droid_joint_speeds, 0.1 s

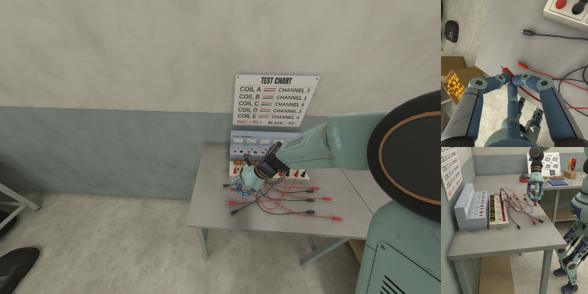R joints -7 14 120 42 37 70, 418 157 141, 10 43 -90, -9 -89 -44, 4, tips 0 -16 147, 7 0 142, -7 0 142. Torso joints 282. Base. Camera 56 215 691, 75 5 -66, 6 -100 0

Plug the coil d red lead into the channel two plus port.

[-0.20, 0.40, -1.18, -1.56, 0.71, 1.10, 0.97, 0.000, 0.000, 0.000, 0.000, 0.000, 0.000, 0.000, 0.000, 0.000, 0.000, 0.000, 0.000, 0.00]
